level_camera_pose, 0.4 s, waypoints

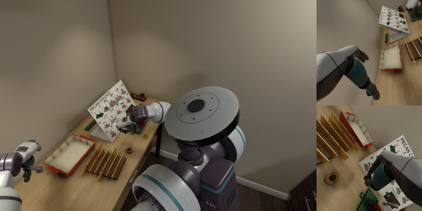R -182 904 824, 1 96 29, -100 0 6, 4, tips 22 41 153, 24 75 155, 8 55 79. L -541 730 448, -28 95 9, 18 15 -97, 119, tips 21 14 152, 30 -130 154, 6 -130 154. Base. Camera 1011, 4 63 78, 100 -6 0
R455726456501596529400500506004t500500500i500500500m500500500 L365682362472595509518515403119t500500500i500500500m500500500 B500500500

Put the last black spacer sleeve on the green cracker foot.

R469705482495596528401500485000t501513496i502485495 L365683362472595509518515403119
